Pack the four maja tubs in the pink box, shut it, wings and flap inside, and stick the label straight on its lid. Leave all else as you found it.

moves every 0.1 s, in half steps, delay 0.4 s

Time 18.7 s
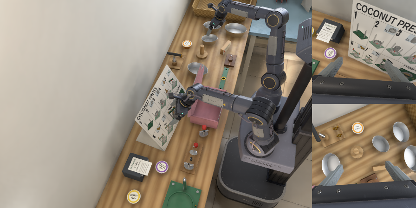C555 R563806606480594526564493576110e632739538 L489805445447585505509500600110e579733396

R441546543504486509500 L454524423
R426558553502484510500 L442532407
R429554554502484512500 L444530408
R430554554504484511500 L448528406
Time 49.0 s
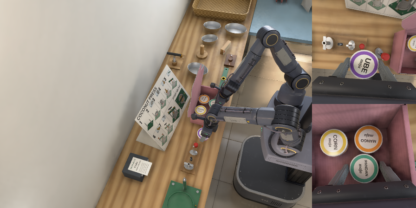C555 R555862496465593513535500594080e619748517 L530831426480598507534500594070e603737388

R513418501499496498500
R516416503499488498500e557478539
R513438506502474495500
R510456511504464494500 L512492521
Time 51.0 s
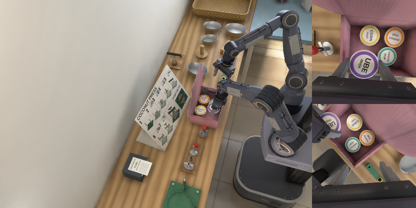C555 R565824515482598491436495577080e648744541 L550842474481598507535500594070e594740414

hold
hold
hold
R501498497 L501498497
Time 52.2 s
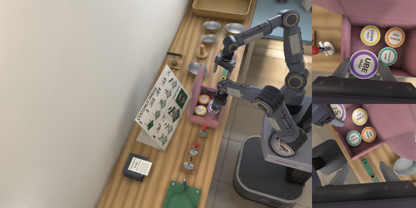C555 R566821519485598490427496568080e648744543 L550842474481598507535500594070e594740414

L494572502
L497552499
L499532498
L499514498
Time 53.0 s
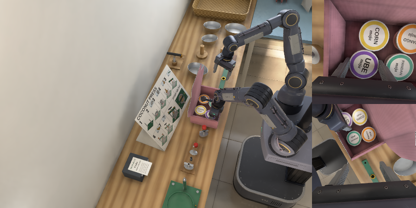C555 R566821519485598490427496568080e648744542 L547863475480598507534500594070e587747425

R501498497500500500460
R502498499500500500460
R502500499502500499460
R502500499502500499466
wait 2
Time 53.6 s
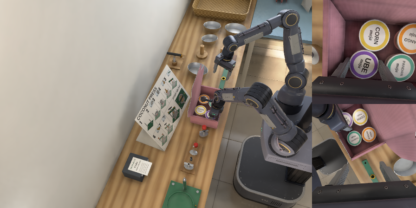C555 R565821519486598490427496568069e648744543 L547863475480598507534500594080e587747425

hold
R498494501500498500500 L502496499
R478478517500488500500 L504478499
R457460535501478497500 L505454496
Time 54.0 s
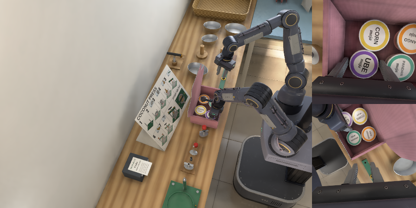C555 R566821519486599491427496568028e648745542 L547863475480598507534500594080e587747425

R448454545502472495500 L504428494500502500500
R444454544504470494500 L504412492500506500500
R438462544504470494500 L501416491500520500500
R438478540504472494500e420550502 L498436490497532499500
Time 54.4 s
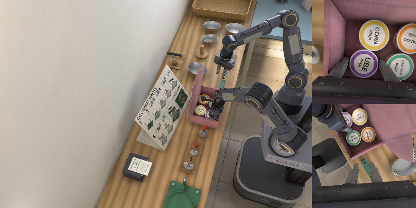C555 R561817523488599490421497561028e644747544 L548858475480598507534500594080e588745422

R442510532505476496500 L492444490495536498500
R450536521503480497500 L488444490497538499500
R473530508502488499500 L485448488497538499500
L483448489497538499500
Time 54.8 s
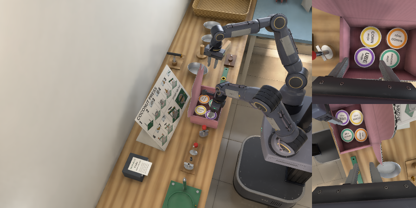C555 R548809532495599490410499543028e629755545 L548842473481598509546500589080e593741412

L483446489497538499500
L480448486497538499500
L478452487497538499500
L476452487497538499500
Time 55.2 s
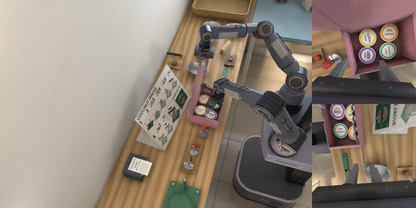C555 R541815535497599490406500533028e621761545 L545831471485598511567502574080e593740405

L475450486497538499500
L475454486496538500500
L471456485496538500500
L468458484497540499500
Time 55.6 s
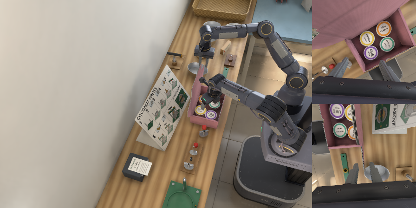C555 R541814535497600491406500534028e621761545 L540820469489599513585502552080e592741401

L463464482497538499500
L459476481497538499500
L454488479497538499500
L449498478497538499500
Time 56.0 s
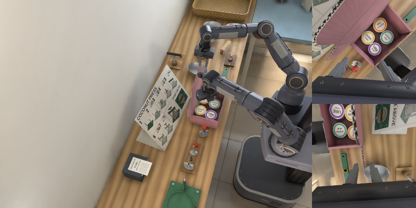C555 R541814535497600491406500534028e621761545 L534811466494599513597502525080e589743400

L450508480498538501500
L453516481498538501500
L460532485497534499500
L469542490498528501500
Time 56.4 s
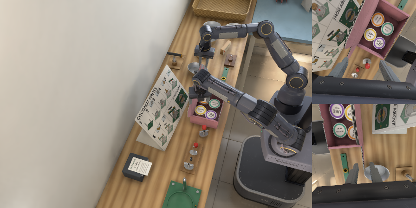C555 R541814535497600491406500534028e621761545 L524806461499599512600501497080e582748402

L482530496498516501500
L495508498
hold
hold
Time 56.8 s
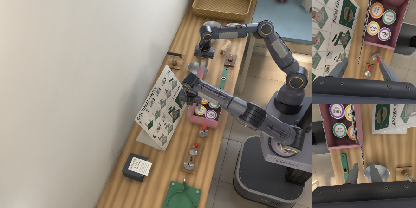C555 R541814535497600491406500534028e621761545 L514812458503599511596500471080e574755404

R502522499 L503524503500500500460
R501546497499502498500 L504546505500500500460
R501554497 L502554506500500500460
R500546496 L504544505
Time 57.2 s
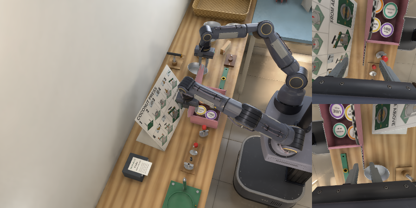C555 R541814535497600491406500534028e621761545 L513814458503599510594500466080e574755404

R502526495 L505524502500500500460
L502506499500500500473
L502500499
hold
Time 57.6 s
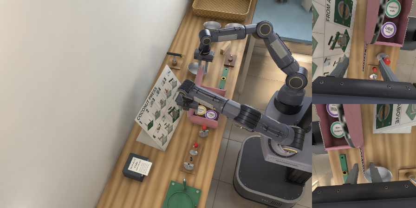C555 R541824535498600490406501534028e621763546 L513823459504599510594500466062e572757404

hold
hold
R502498499498500501472 L502498499500500500472
hold
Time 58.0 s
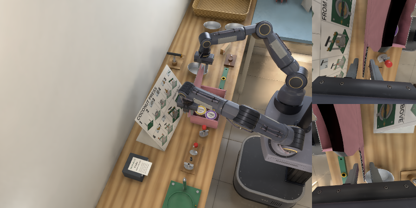C555 R541826534497600490406501535028e621763547 L513826459504599510594500466028e572757404

R502500499
hold
hold
hold
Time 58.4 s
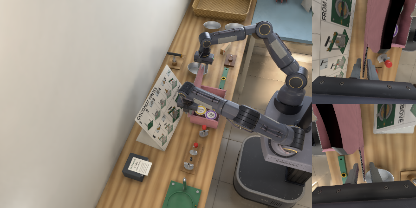C555 R541826534497599490406501535026e621764547 L513826459504599510594500466003e572757404

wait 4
R506498498500508500500 L506498498500492500500
R511498496502524499500 L511498496500478500500
R514498493502536499500 L518498496500466500500
R516498492502540499500 L520498497500462500500
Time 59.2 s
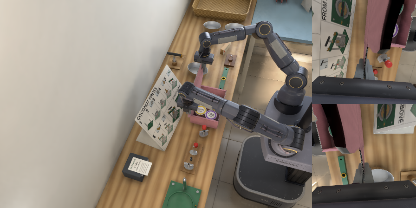C555 R541826534497599490406501534002e621764547 L513826459504599510594500466002e572757404

R517498489500538500500 L520498497500462500500
R515498488502538499500 L519498499500460500500
R515498488501538497500 L520498501500462500500
R514498486499540498500e509490495 L520498501500460500500
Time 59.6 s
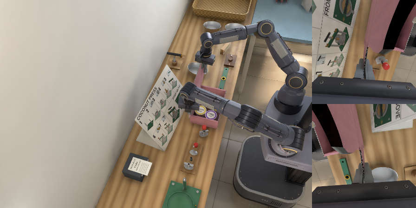C555 R543826533495599490414501551002e624760546 L515826458502599510599500484002e575754403

R513498484501540497500 L518498504500462500500
R512498485501538497500 L518498504500462500500
R512498485499538498500 L519498506500462500500e509492501
R511498483500540500500 L519498506500460500500
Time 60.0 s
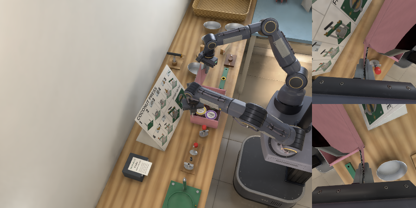C555 R545826531493599492432501573002e628756545 L519826458499599510599500512002e579750402

R508498482502538499500 L515498507500462500500
R506498483499538498500 L516498509500462500500
R506498483499538498500 L514498510500464500500
R506498483500538500500 L515498512500462500500
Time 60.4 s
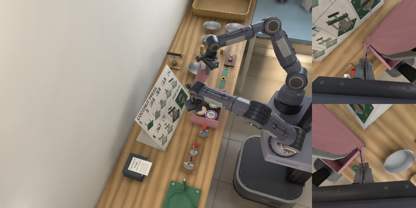C555 R548826528491599495456501590002e630753543 L523826459496599510591500541002e582748402

R504498482500536500500 L515498512500462500500
R502498482499538498500 L515498512500462500500
R502498482499538498500 L513498512500464500500
R500498483500538500500 L511500513500462500500
